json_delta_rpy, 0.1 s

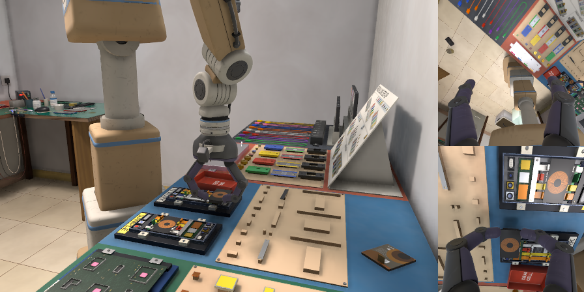R 110 -429 845, 0 0 -100, -73 68 0, 30, tips 0 -24 130, 0 22 130. L 397 100 1287, 0 0 -100, 0 -100 0, 126, tips 0 75 146, 0 -74 147. Base. Camera -168 -1044 1145, 41 88 -26, 91 -42 0

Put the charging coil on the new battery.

{"right": {"position": {"x": -6.0, "y": 19.8, "z": -0.1}, "grip": 0.22}}
